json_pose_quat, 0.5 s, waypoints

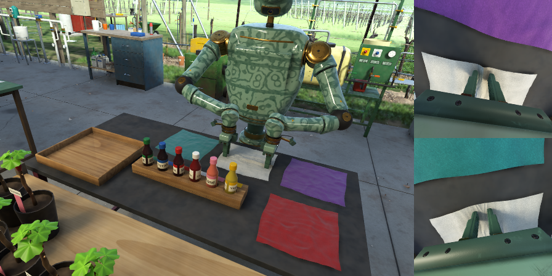R 347 -47 13, 0 0 -100, -100 -2 0, 21. L 340 159 13, 0 0 -100, 100 1 0, 24. Base. Camera 1360 300 666, -80 -36 -48, -44 90 5
{"right": {"position": [0.347, -0.047, 0.013], "rotation": [0.001, 0.714, -0.700, -0.001], "gripper": 0.021}, "left": {"position": [0.340, 0.159, 0.013], "rotation": [0.000, -0.703, -0.711, 0.000], "gripper": 0.024}, "base": [0.000, 0.000, 0.000]}

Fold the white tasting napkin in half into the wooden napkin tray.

{"right": {"position": [0.347, -0.047, 0.011], "rotation": [0.001, 0.714, -0.700, -0.003], "gripper": 0.010}, "left": {"rotation": [-0.004, -0.701, -0.713, 0.006], "gripper": 0.009}}
